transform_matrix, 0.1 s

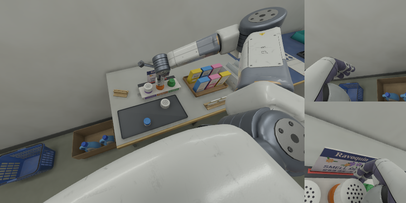R 524 -289 117, -1 -1 -100, 77 -63 -1, 53, tips 15 12 124, 24 80 125, 6 80 125, -10 42 56, -22 41 51. L 420 305 451, 0 0 -100, -93 -36 0, 96, tips 15 12 123, 21 -106 124, 4 -106 125, -13 -107 122, -28 -104 102. Base. Head -26 57. Camera 113 -31 599, 49 -24 -84, -44 -90 0
right matrix: 0.635 0.773 -0.011 0.524 0.773 -0.635 -0.005 -0.289 -0.011 -0.005 -1.000 0.117; gripper: 0.053; thumb: 0.015 0.012 0.124; index: 0.024 0.080 0.125; middle: 0.006 0.080 0.125; ring: -0.010 0.042 0.056; little: -0.022 0.041 0.051
left matrix: 0.361 -0.933 -0.002 0.420 -0.933 -0.361 0.003 0.305 -0.003 0.000 -1.000 0.451; gripper: 0.096; thumb: 0.015 0.012 0.123; index: 0.021 -0.106 0.124; middle: 0.004 -0.106 0.125; ring: -0.013 -0.107 0.122; little: -0.028 -0.104 0.102
base: 0.000 0.000 0.000
head: -0.455 0.995

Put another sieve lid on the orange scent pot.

right matrix: 0.506 0.863 0.001 0.533 0.863 -0.506 -0.002 -0.300 -0.001 0.002 -1.000 0.110; gripper: 0.038; thumb: 0.016 0.030 0.122; index: 0.023 0.070 0.124; middle: 0.006 0.071 0.123; ring: -0.010 0.042 0.057; little: -0.021 0.041 0.051
left matrix: 0.361 -0.932 -0.002 0.420 -0.932 -0.361 0.004 0.306 -0.004 0.001 -1.000 0.451
